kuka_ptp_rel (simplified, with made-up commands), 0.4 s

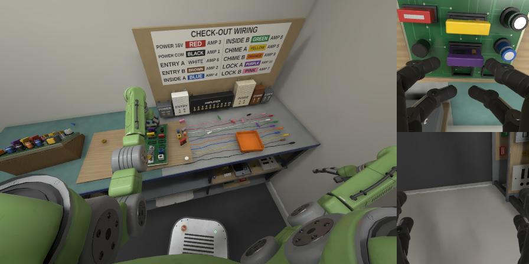R joints 56 -16 88 42 64 -153 -3, 319 -542 126, 0 0 -100, 98 20 0, 126, tips 18 -74 147, 18 74 147, -18 74 147, -18 -74 147. L joints 16 17 58 30 40 -118 -51, 627 351 91, 16 4 -99, -26 97 -1, 51, tips 18 33 146, 18 -34 147, -18 -15 143, -18 15 142. Torso joints 735. Base. Camera 109 7 715, 61 5 -79, 9 -100 0

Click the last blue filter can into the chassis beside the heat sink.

R: PTP_REL {A1 -0.06, A2 -0.03, A3 0.04, A4 0.00, A5 -0.02, A6 -0.01, A7 0.06}
L: PTP_REL {A1 -8.64, A2 3.81, A3 1.69, A4 -8.51, A5 -3.61, A6 -0.45, A7 31.90}
L: GRIP(51.9)
L: SET_thumb({thumb_x -0.1, thumb_y -3.4, thumb_z 0.0})
L: SET_index({index_x 0.0, index_y 4.1, index_z 0.0})
L: SET_middle({middle_x 0.0, middle_y -6.4, middle_z 2.3})
L: SET_ring({ring_x 0.0, ring_y 6.6, ring_z 2.1})
